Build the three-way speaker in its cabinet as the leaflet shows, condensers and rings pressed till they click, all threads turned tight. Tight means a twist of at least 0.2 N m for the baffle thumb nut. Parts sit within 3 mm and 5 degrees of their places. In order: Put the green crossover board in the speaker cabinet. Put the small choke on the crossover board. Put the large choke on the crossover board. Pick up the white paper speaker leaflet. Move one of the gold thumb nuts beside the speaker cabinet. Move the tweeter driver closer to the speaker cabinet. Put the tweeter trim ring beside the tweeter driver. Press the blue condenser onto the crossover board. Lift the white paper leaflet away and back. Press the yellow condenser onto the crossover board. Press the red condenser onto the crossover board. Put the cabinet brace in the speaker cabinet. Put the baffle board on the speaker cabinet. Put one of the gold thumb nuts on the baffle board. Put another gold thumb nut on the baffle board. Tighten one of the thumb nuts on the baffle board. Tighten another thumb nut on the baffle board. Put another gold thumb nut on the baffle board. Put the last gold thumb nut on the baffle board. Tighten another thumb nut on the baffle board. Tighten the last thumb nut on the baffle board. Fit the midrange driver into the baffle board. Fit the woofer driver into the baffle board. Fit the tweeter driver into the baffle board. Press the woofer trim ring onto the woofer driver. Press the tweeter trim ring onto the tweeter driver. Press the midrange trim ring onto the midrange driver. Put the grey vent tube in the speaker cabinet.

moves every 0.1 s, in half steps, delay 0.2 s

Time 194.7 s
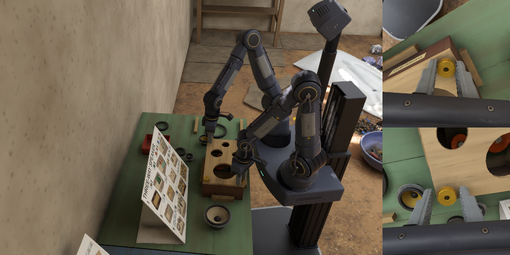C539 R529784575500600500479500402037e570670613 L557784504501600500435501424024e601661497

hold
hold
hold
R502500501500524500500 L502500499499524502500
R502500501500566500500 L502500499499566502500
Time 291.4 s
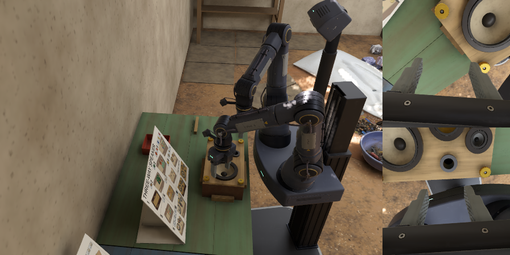C539 R560752548500600500510500600050e601660606 L534762498500600500578500563066e597666472

done
